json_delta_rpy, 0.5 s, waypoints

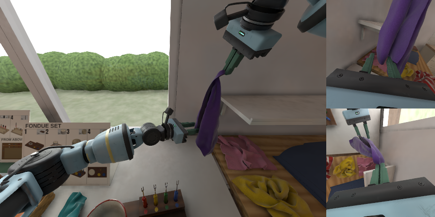R 557 -207 518, 48 0 -88, 84 29 46, 2. L 583 -144 266, 33 -93 -12, -94 -34 1, 36. Base. Head 0 29. Camera 193 0 576, 88 0 -48, 0 -100 0

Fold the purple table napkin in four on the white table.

{"right": {"position": {"x": 0.0, "y": 0.1, "z": 0.1}, "rotation": {"roll": 0.0, "pitch": 0.0, "yaw": 0.1}, "grip": 0.00}, "left": {"position": {"x": 1.7, "y": -3.9, "z": 0.1}, "rotation": {"roll": 0.1, "pitch": 0.0, "yaw": 0.0}, "grip": 0.19}, "base": {"forward": -0.1, "left": 0.1, "turn_left": 0.0}, "head": {"pan": 0.2, "tilt": 0.0}}
